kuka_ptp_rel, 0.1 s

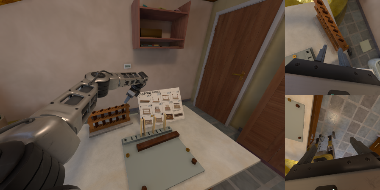R joints 123 58 -87 120 -59 107 -113, 320 -220 411, 0 0 -100, 0 -100 0, 110. L joints 101 44 -115 48 -103 97 117, 517 531 258, -22 51 -83, 91 42 2, 37. Torso joints 478. Base. Head 39 25. Camera 111 58 584, 70 57 -42, 63 -78 0

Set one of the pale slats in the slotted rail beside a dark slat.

L: PTP_REL {A1 -0.07, A2 -0.43, A3 1.20, A4 1.33, A5 1.71, A6 2.04, A7 5.11}
